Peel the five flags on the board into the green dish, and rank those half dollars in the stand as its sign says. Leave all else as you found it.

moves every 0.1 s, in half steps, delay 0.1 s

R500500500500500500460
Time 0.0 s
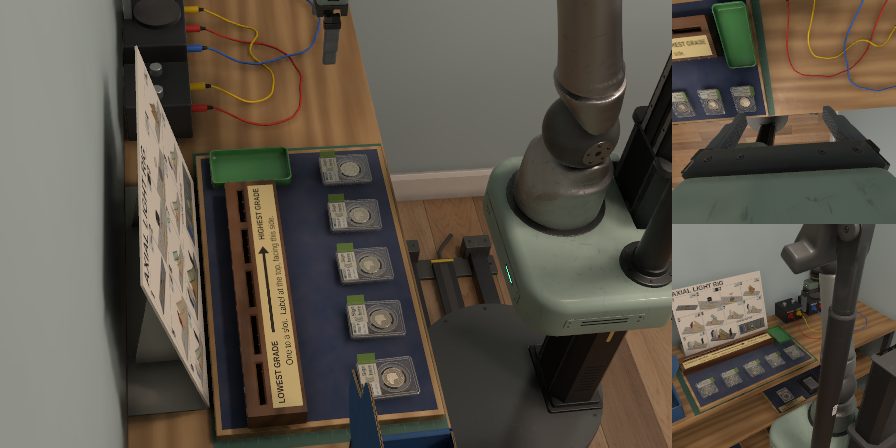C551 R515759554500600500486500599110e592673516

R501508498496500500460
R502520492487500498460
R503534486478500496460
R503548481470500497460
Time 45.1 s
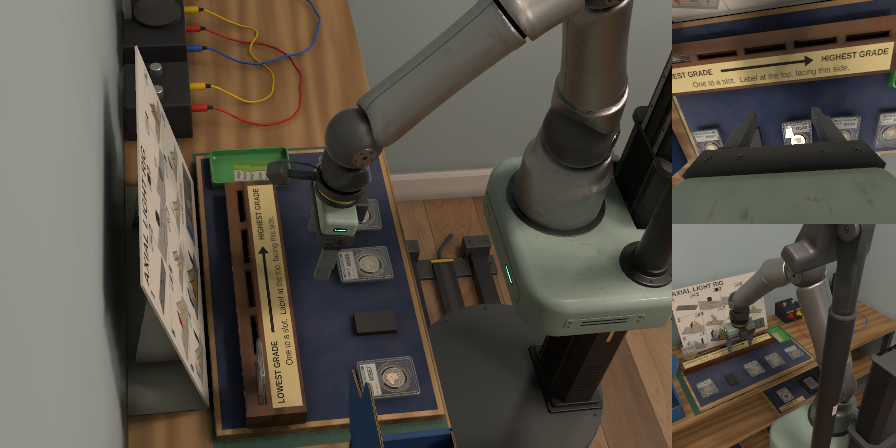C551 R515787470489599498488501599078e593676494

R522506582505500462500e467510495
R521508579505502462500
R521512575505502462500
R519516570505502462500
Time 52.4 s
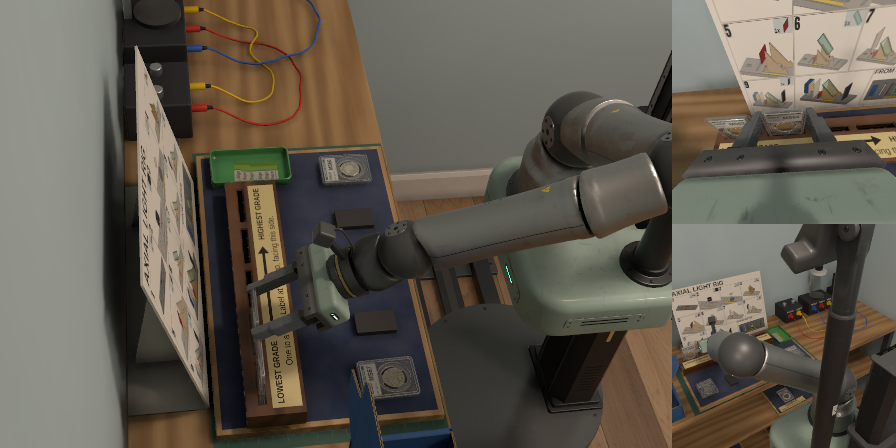C551 R493786439415551488486500599062e619708442

R500506500
R500502500500500500510
R500500500500500500506
hold
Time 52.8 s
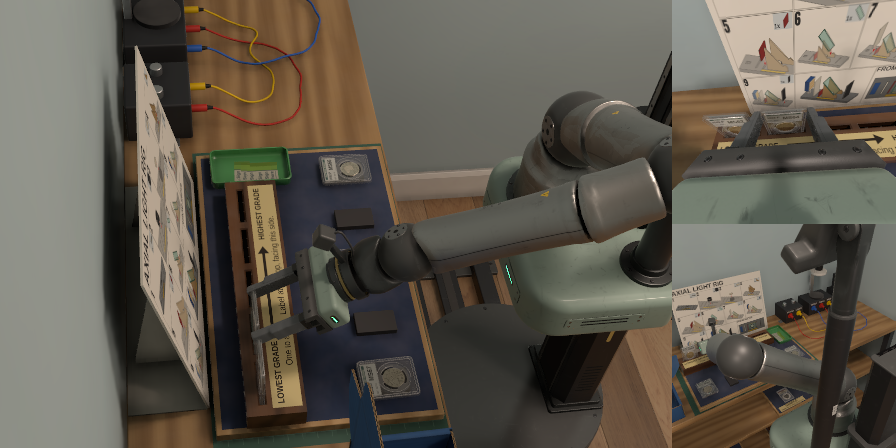C551 R493787439415550488486500599072e619709441

hold
hold
hold
hold
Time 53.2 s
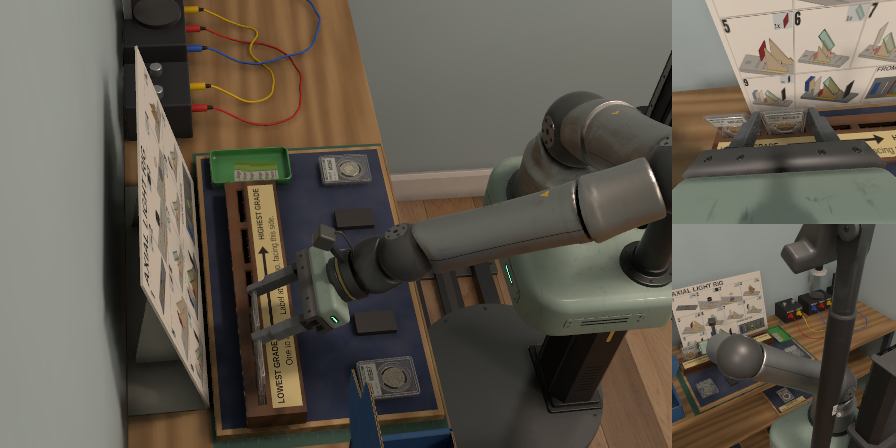C551 R493787439415551488486500599068e619709441

hold
R512494503502500492500
R523488507503500481500
R531486519502500474500
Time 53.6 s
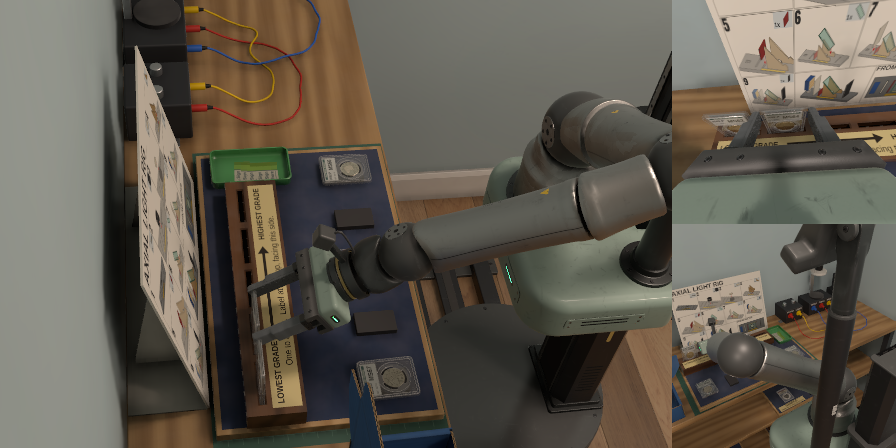C551 R494787439416553488486500599068e619706443

R532488534504500469510
R530494557506500465500
R523502576504500464500
R518506580504500464500
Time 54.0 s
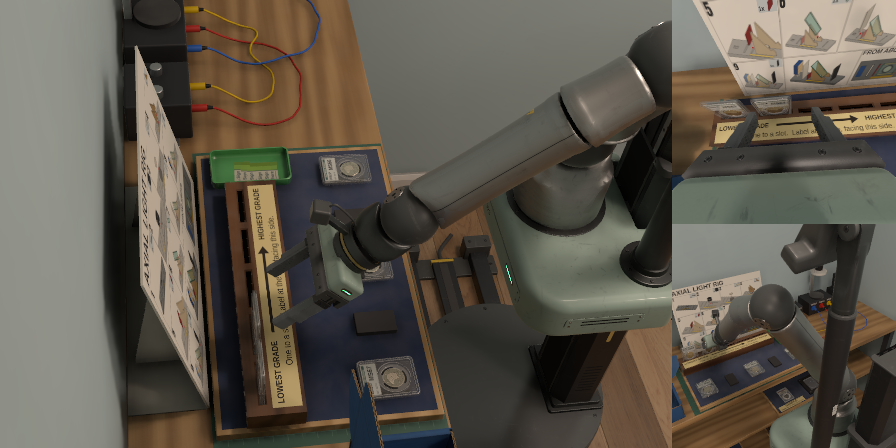C551 R500784447430571490486500599078e609685468

R518502578505500467500e447462621
R519502579505500467500e468478591
R525506581504500464500e476488571
R521506588505500462500
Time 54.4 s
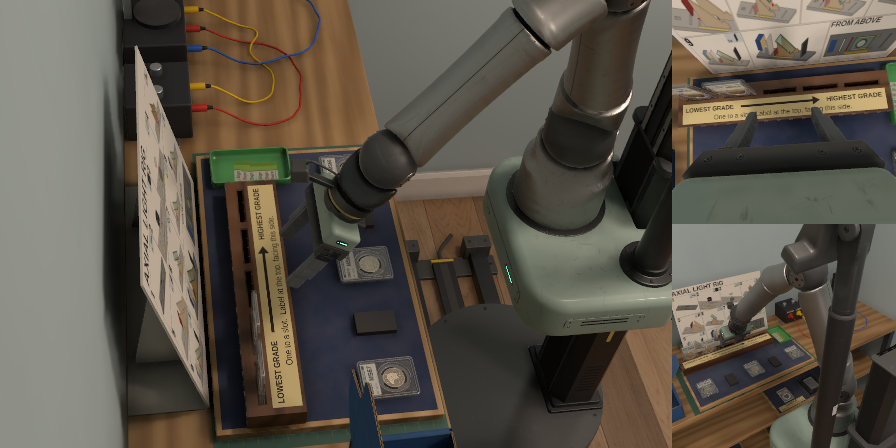C551 R505785465450586493486500599078e597675494

R522506587505500462500
R520508586505500462500
R521508588507500463500
R521508588507500463500
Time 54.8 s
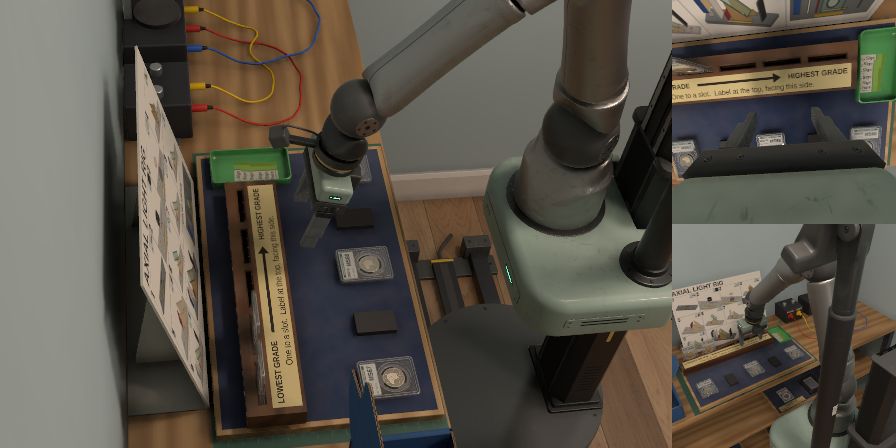C551 R510786484476597496486501599078e593674503

R522506587505500462500
R520506586505500462500
R519506588507500463500
R520510581506500465500
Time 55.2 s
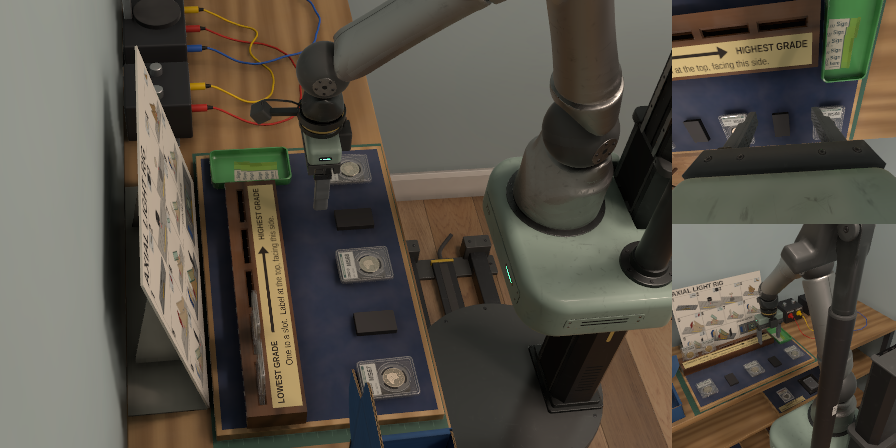C551 R515788503505600500486501599078e585676504

R521514575506500465500
R518522562507500463500
R515532547507500463500
R512534530504500469500
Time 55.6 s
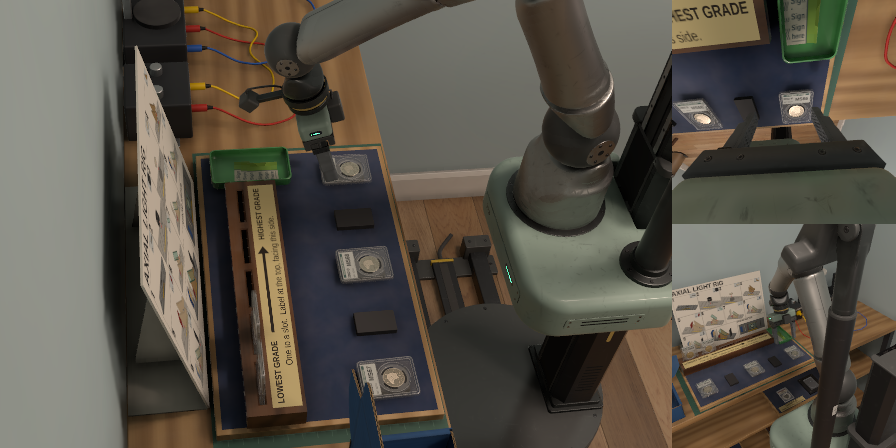C551 R519791519532595504486500599078e572682503

R511528519503500475500e446536483
R506518510503500486500
R502508501503500495500
hold
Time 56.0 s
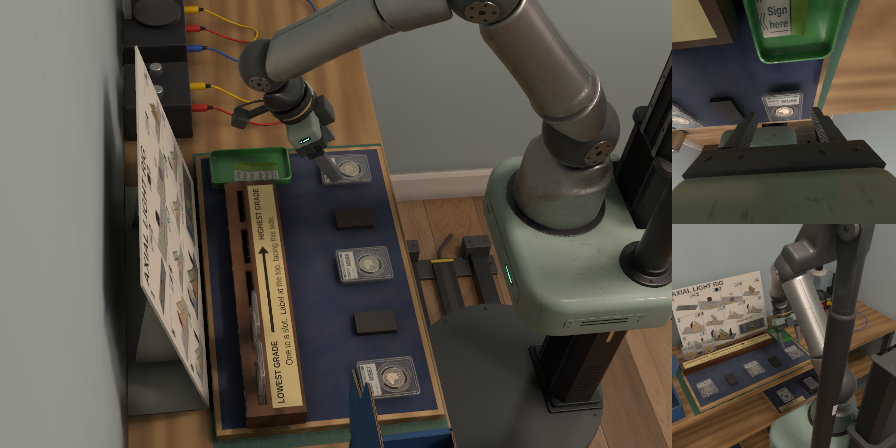C551 R521797524549587506486500599078e560689500

hold
R500514500
R500526500
R498530499
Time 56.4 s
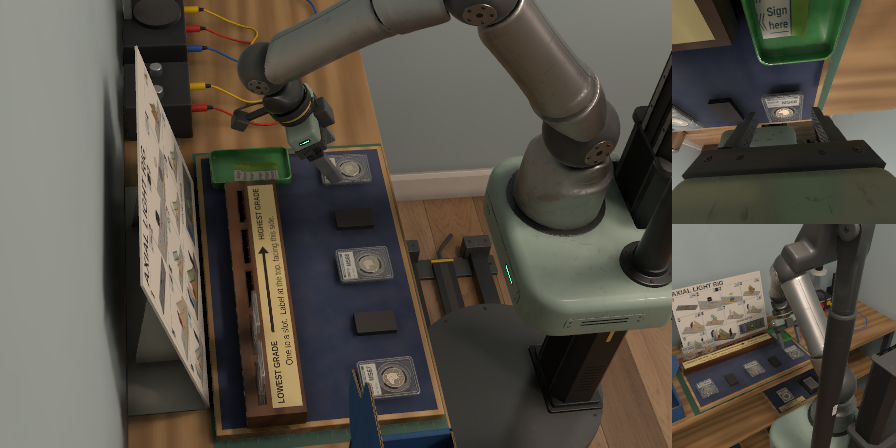C551 R521798524550587507486500599078e559690500

R500526500
R500516500
R500506500
R500502500
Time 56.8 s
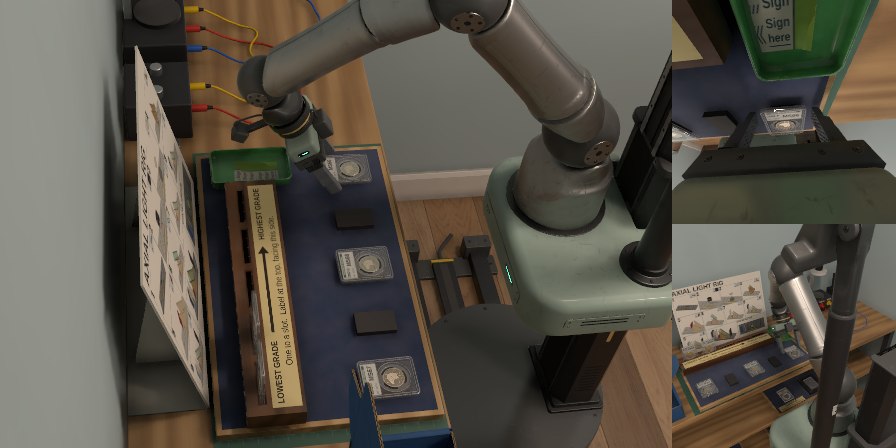C551 R521804524550586507486500599078e556692499

hold
R500500500500500500460
R500500500500500500460
R500500500500500500460
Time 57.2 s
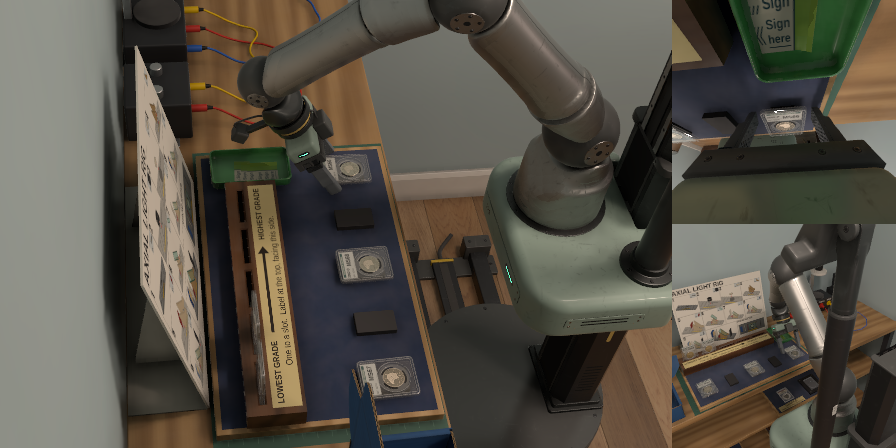C551 R521804524550587507486500599063e556693499

R500500500500500500490
R500498500500500500490
R500490500500500500490
R500480500
R500472500
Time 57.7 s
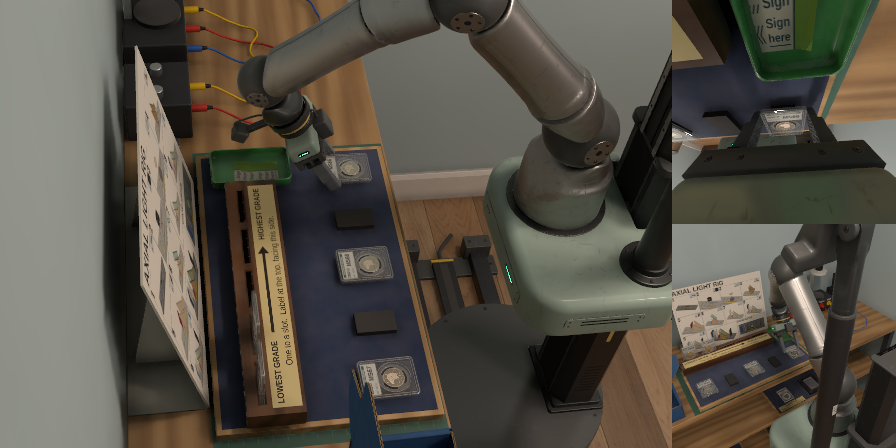C551 R521803524550587507486500599062e557692499

R499472502
R500484500
hold
R500500500
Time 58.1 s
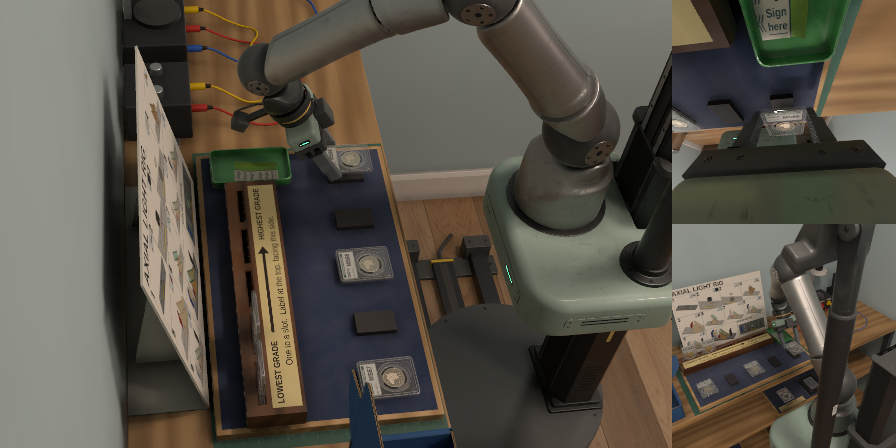C551 R521798524549587507486500599062e559690500

hold
R498498499499500502500
R498494490496500509500
R495488482492502516500
R494480472489502523500
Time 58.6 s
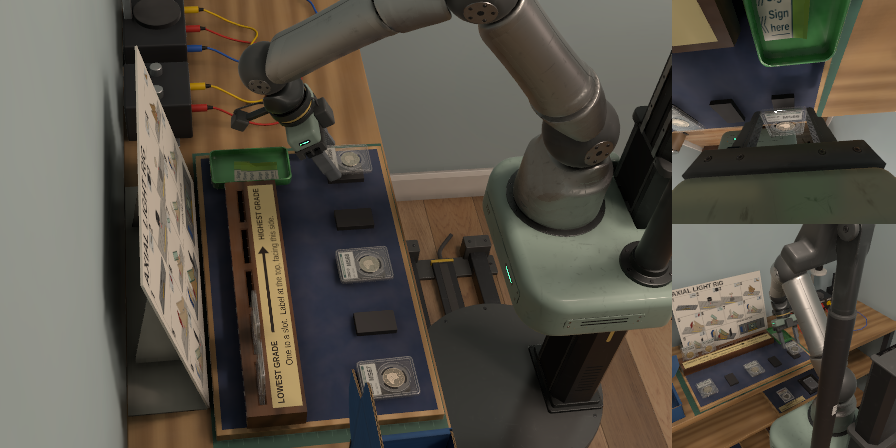C551 R521797524547588506486501599062e561689500

R492474467486502529500
R491472464485502531500
R489474463484504532500
R488476461484504532500
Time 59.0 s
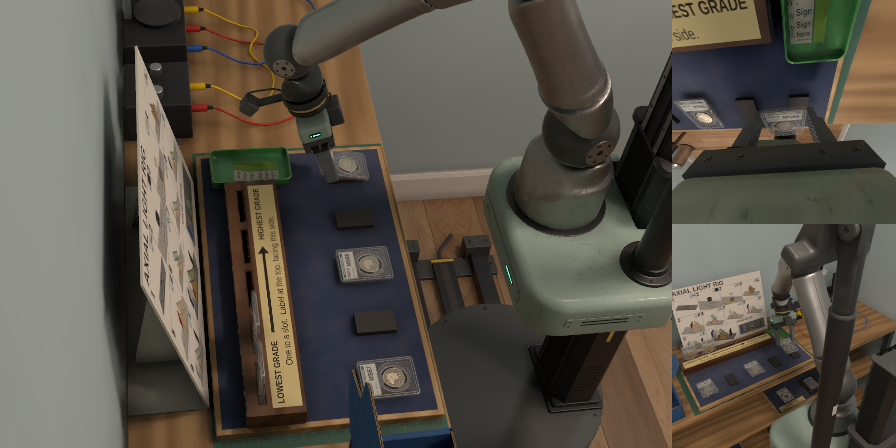C551 R519792517528596496487508599062e573681504

R488474456484502532500
R484478450486500533500
R482480446487500531500
R478482440487500531500
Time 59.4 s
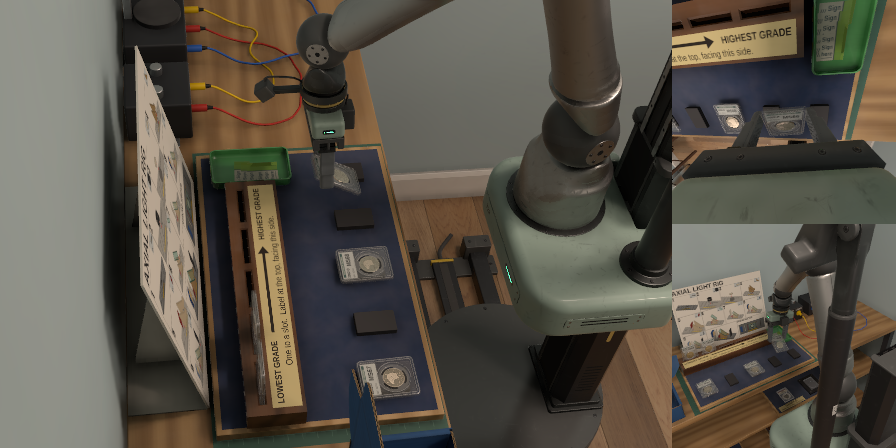C551 R516787507503599485486516598062e587675509

R474484434488500534500
R473486429490498535500
R471488428490498533500
R472488426492500534500
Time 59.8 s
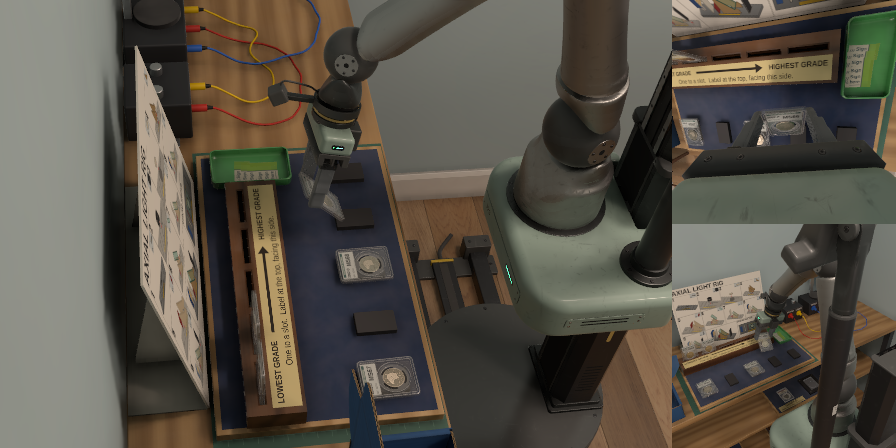C551 R511784492478595476480520596062e595673511

R473488424494502535500
R472488426498504537500
R473488429500504536500
R474488431503506535500
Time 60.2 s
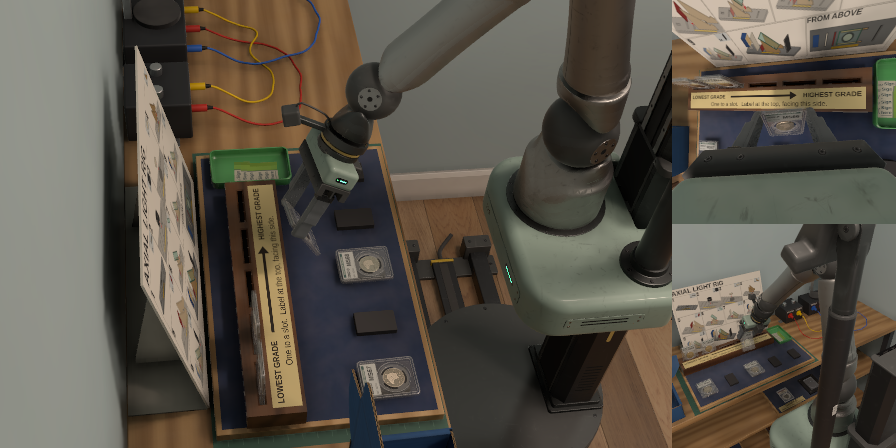C551 R504781476454584473477518596062e597672510

R472490435506508534500
R471492446506508534500e489510450
R467496464506510534500
R463500480506512534500
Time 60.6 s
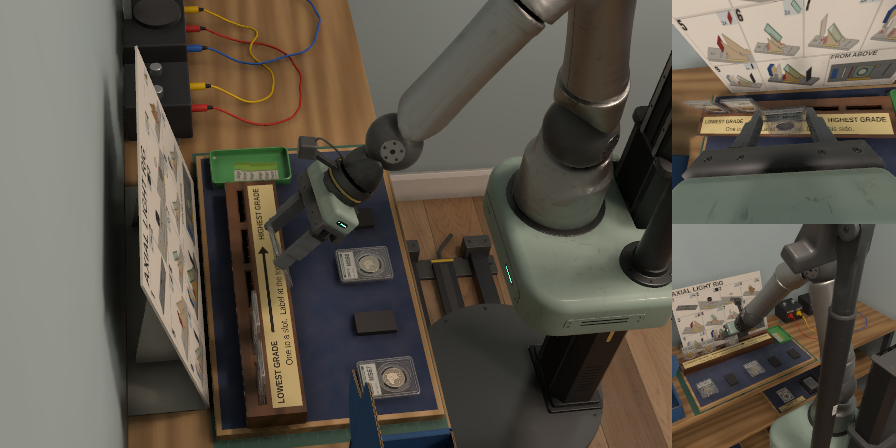C551 R498779462432570479478508597062e596674501

R465506490505512531500
R476512495503508526500
R487516498501504516500
R496510500500502509500
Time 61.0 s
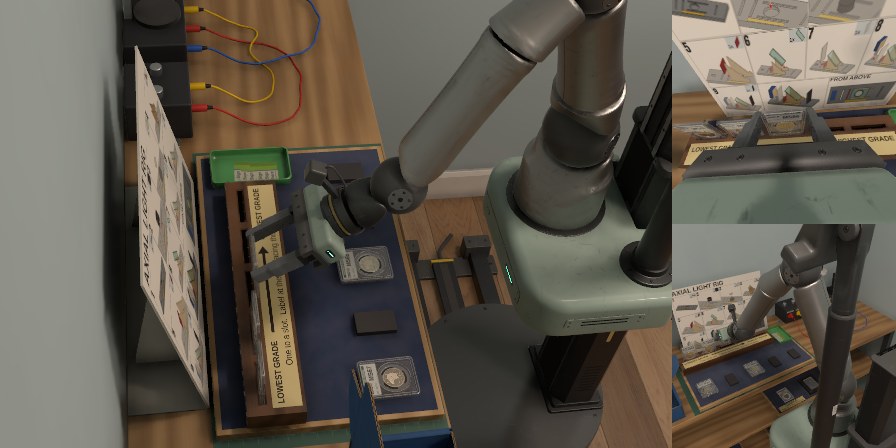C551 R491781459416553487485501599062e589678491

hold
hold
hold
R499502502
R499506502501500498500
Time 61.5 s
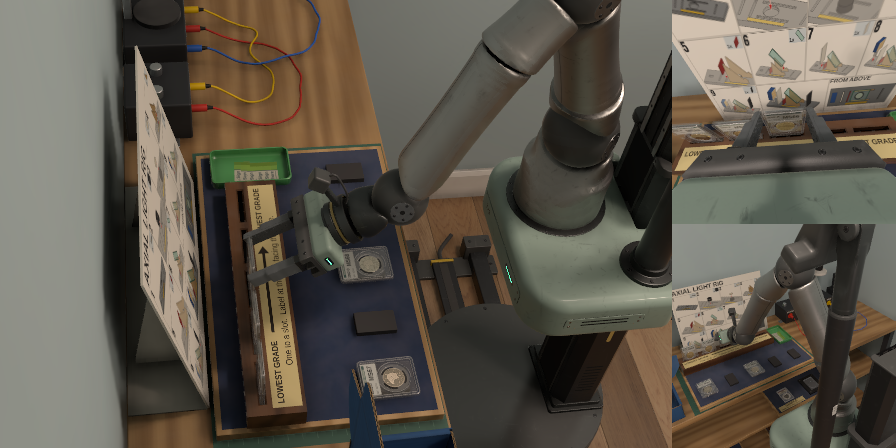C551 R490782459414550488486500599062e587679489

R500510500
R500510500
R500510500
R500510500
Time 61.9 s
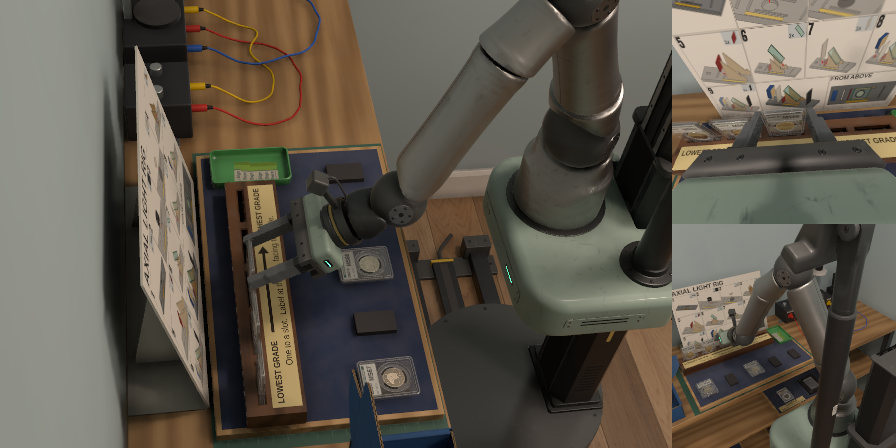C551 R490784459415550488486500599062e586679489

R500512500
R500510500
R500510500
R500508500
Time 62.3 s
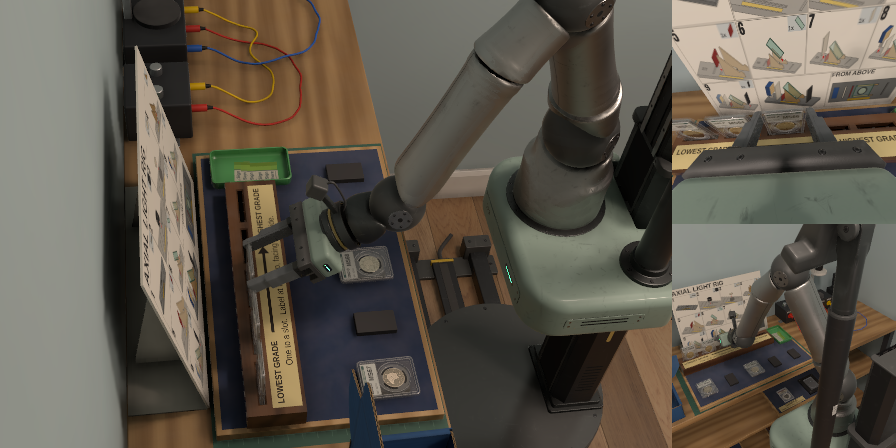C551 R490786459415550488486500599062e585680487

R500506500
R500502500500500500510
R500500500500500500506
hold
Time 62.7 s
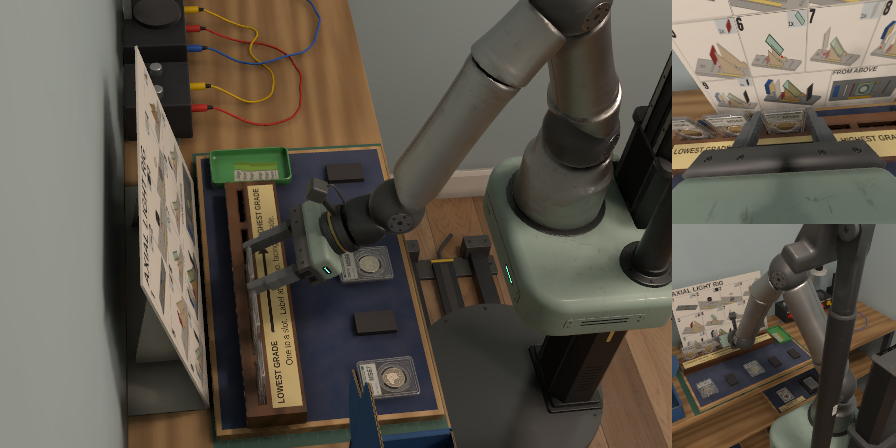C551 R490787459414550488486500599064e584681486

hold
R500500500
hold
hold
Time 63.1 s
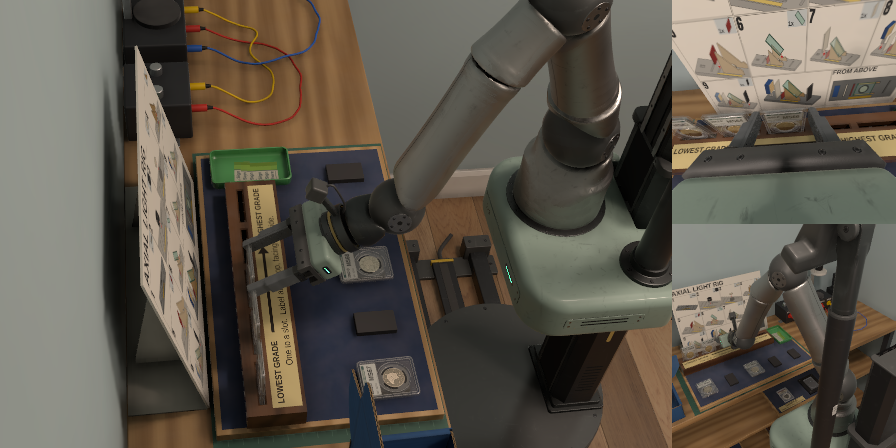C551 R490787459414550488486500599068e584681486

hold
hold
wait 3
R513494502502500492500
R523488503503500481500
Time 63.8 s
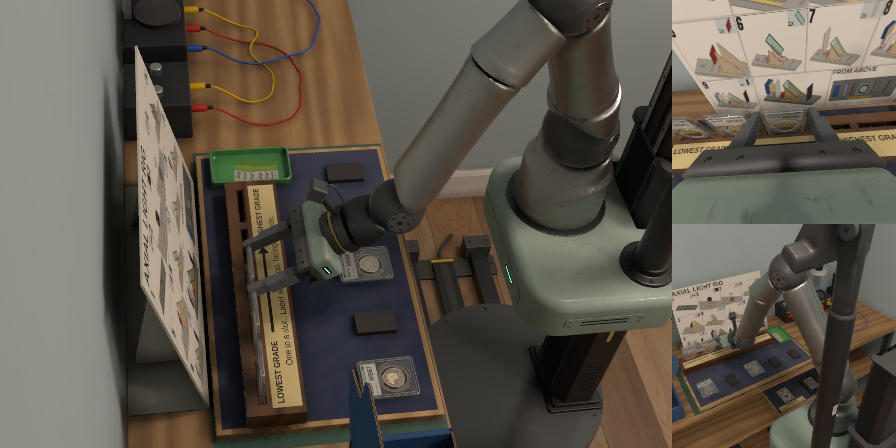C551 R490787459414550488486500599068e584681486

R533484501500498473500
R538488492497494470510
R537494483492488467500
R533500474487486467500
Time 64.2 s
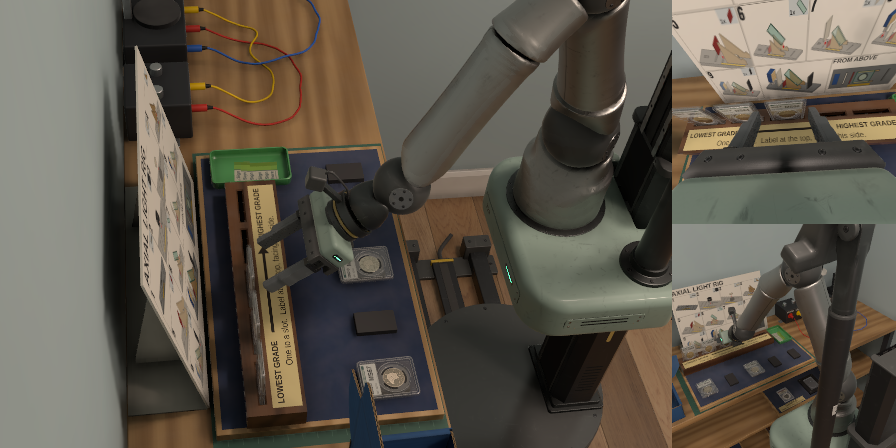C551 R497784459425565486484503599078e592676493

R529504472486486469500
R530504470488484470500
R530504470489486468500
R535506470492488467500
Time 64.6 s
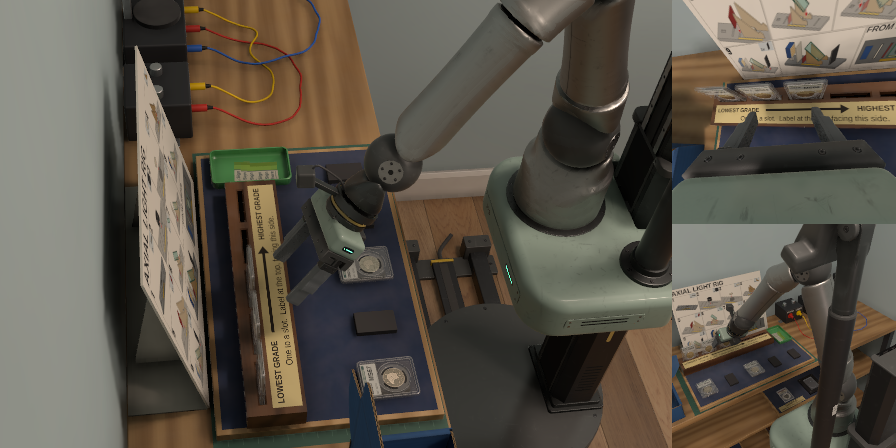C551 R504785453445579472475517595078e594675497

R536506467497492465500
R537506465502494465500
R540508464506496465500
R538506468510498465500
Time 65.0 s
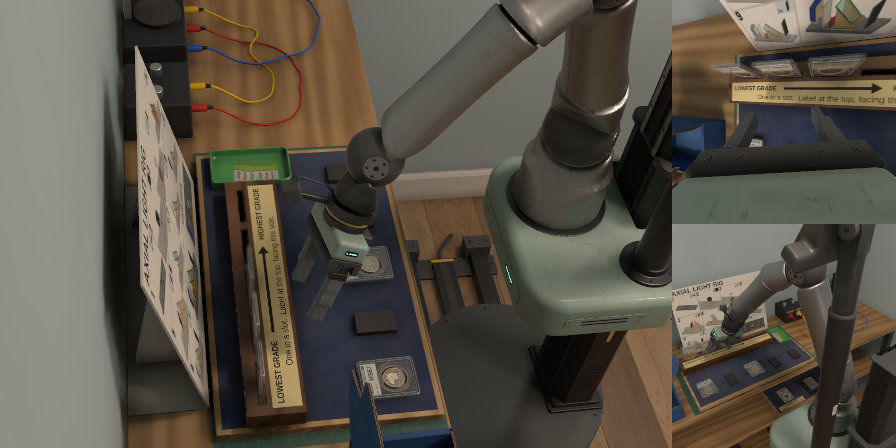C551 R512786445470589466474527593078e594676493

R536506467514498467500
R537506465518500469500
R536506467519500467500
R536506467518500469500
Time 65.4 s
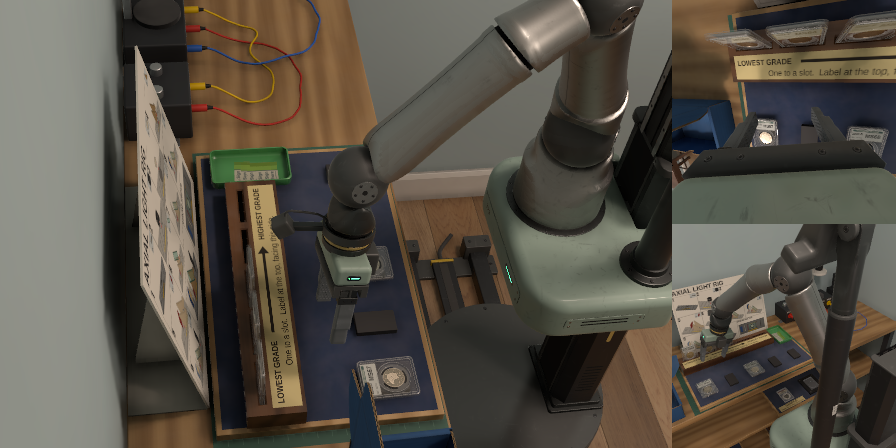C551 R520787438494597476480522595078e592680483

R536506467518500469500
R536508467518500469500
R532514471516500468500
R529518477516498468500
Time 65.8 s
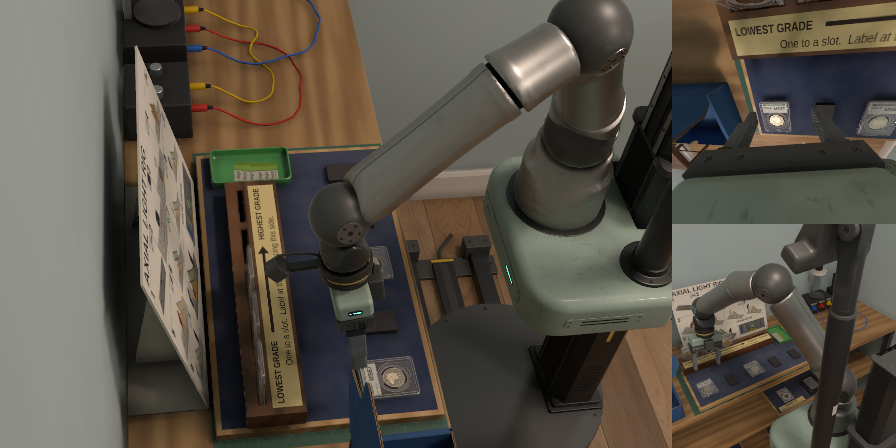C551 R528789430518598490485513598078e588686472

R525524481518496469500
R523530485518496469500
R516530490515496474500
R510524494510498480500
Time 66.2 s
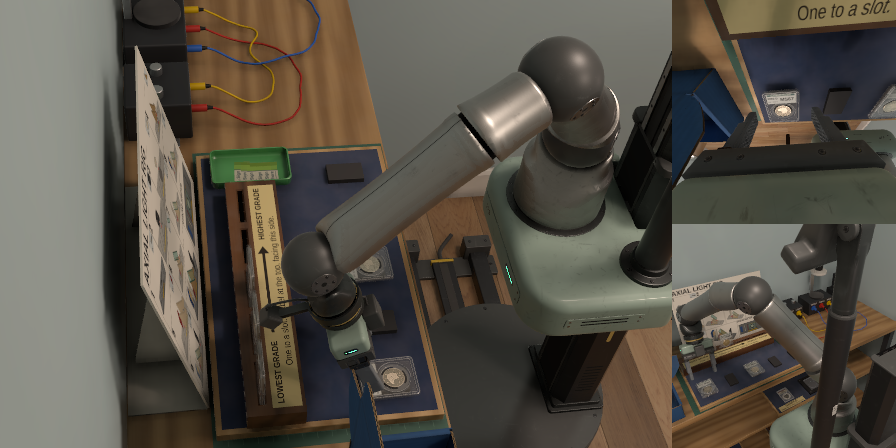C551 R534794426541591503485503599078e579696462

R505512498505500489500
R502504501
hold
hold
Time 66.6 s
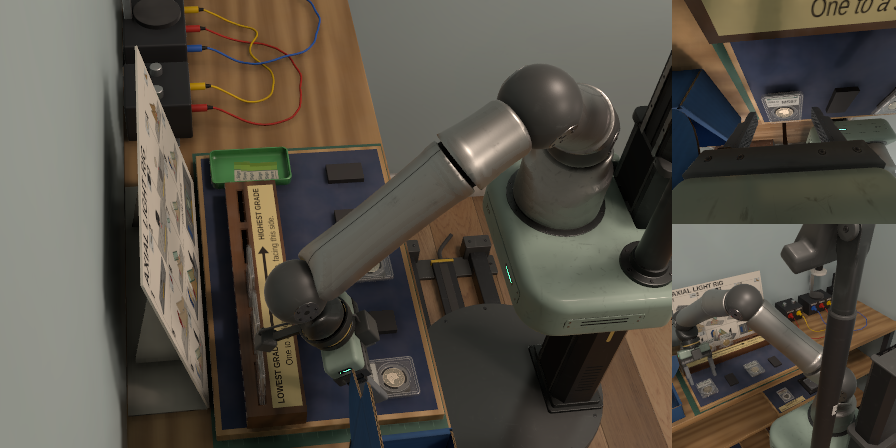C551 R536797425549587508484500599078e575702459

R500514500e502508492
R500526500500498500500e500514487
R500530500
R500526500
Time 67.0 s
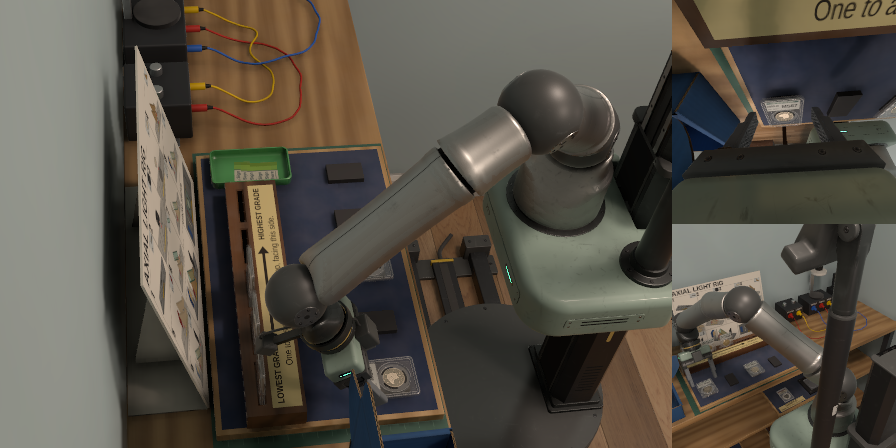C551 R536800425549587509483500599078e575703457

R500518500
R498508499
hold
R500500500
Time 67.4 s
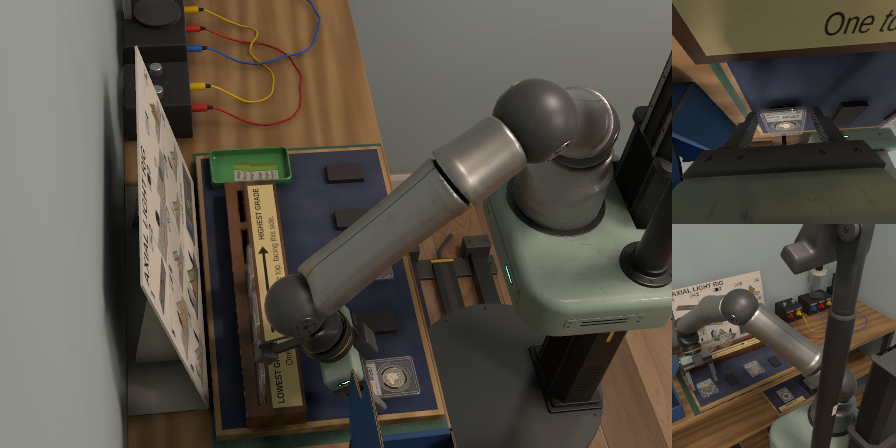C551 R536804425549587509483500599078e574705456

R500500500499500502460
R500500500499500502460
R500500500500500500460
hold
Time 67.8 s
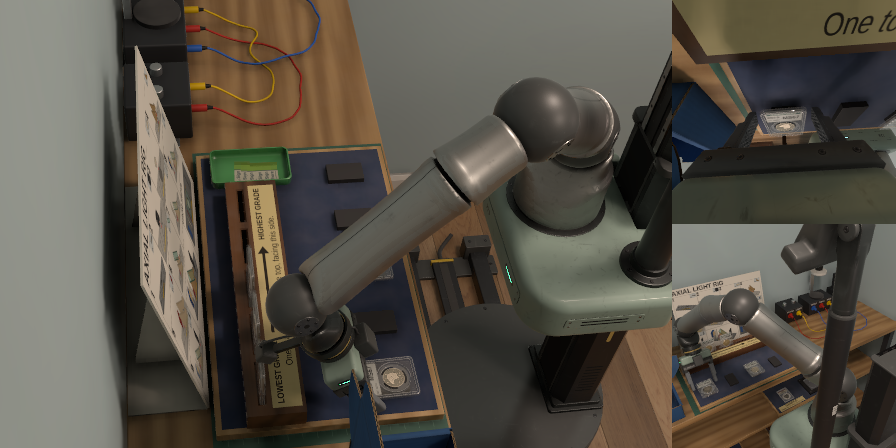C551 R536804425549587508483500599078e575705456

R500500500500500500460
R500500500500500500490
R500498500500500500490
R500488500500500500490
R500478500
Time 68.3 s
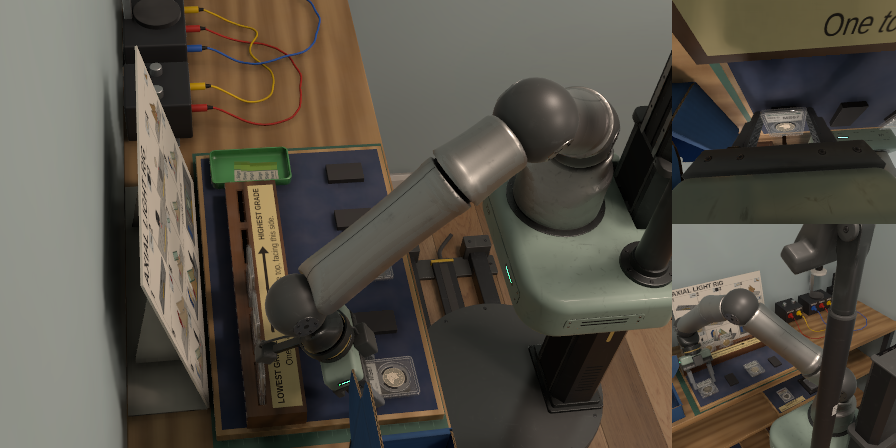C551 R536804425549587508483500599062e575705456

R500474500
R500474500
R500482500
hold
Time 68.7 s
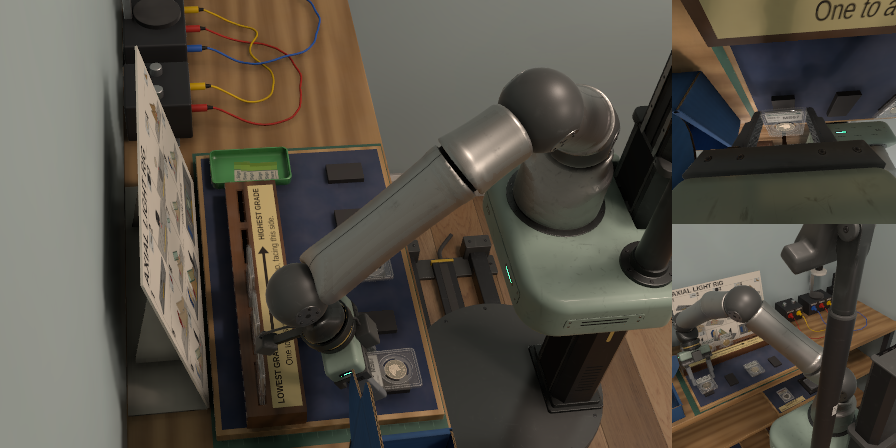C551 R536798425549587508483500599062e576702458

hold
R496494509498500508500
R489486519496500518500
R484476528495500529500
